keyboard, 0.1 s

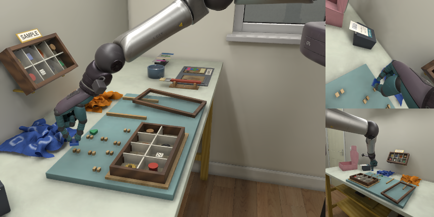R -244 405 717, 0 100 0, -99 0 -16, 0, tips 15 36 125, 16 57 126, 6 44 67, -10 41 59, -22 40 54. Base. Camera 1309, 0 41 91, 100 1 0

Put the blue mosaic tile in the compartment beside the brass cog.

> d26 r3 s1 e4 ring 0 1 -1 little 0 0 -1
